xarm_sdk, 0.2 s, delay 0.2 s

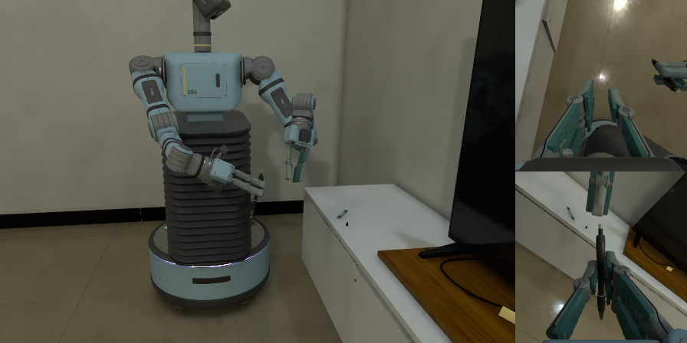R 486 137 598, -6 90 -43, 80 30 52, 9. L 424 257 615, 43 -21 -88, 19 -93 32, 20. Camera 1545 0 963, -95 12 -28, 13 99 0
right.set_servo_cartesian([486.5, 136.7, 598.4, 129.6, -47.9, 152.5])
right.set_gripper_position(60)
left.set_servo_cartesian([423.7, 256.6, 614.9, 160.0, -20.9, 19.1])
left.set_gripper_position(142)

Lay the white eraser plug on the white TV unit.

right.set_servo_cartesian([486.7, 136.6, 598.4, 129.6, -47.9, 152.5])
right.set_gripper_position(0)
left.set_servo_cartesian([434.8, 176.5, 664.0, 149.0, -27.6, 24.4])
